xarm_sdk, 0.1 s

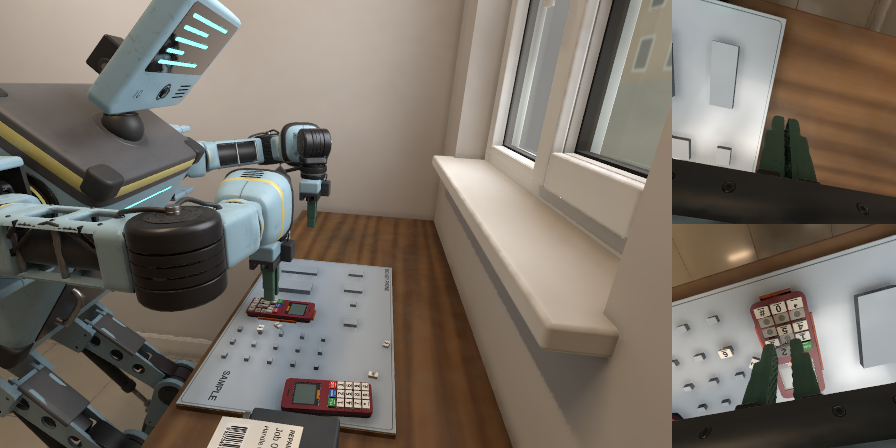R 429 -12 60, 0 -1 -100, 6 100 -1, 14. L 464 271 114, 0 0 -100, 2 100 0, 3. Base. Camera 613 -682 460, -8 94 -34, 99 10 4
right.set_servo_cartesian([428.7, -11.8, 60.0, -179.5, -0.1, 176.5])
right.set_gripper_position(111)
left.set_servo_cartesian([463.5, 270.8, 114.0, -179.9, -0.1, 178.9])
left.set_gripper_position(20)
base.move(0.0, 0.0, 0.0)

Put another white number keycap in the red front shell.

right.set_servo_cartesian([429.1, -9.0, 59.2, -179.6, -0.1, 179.0])
right.set_gripper_position(73)
left.set_servo_cartesian([463.5, 270.9, 113.6, -179.9, -0.1, 178.9])
left.set_gripper_position(49)
base.move(0.0, -0.2, 0.0)
